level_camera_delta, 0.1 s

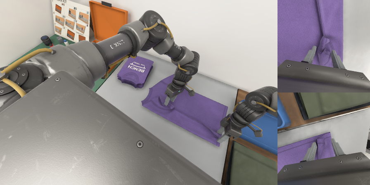R 429 670 136, -17 94 -30, -47 -34 -82, 49. L 188 667 338, -15 95 -27, -78 -28 -56, 50. Base. Camera 711, 0 86 52, 100 0 0

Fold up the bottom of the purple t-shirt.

R503478506500500500501 L503478506500500500500 B500500500
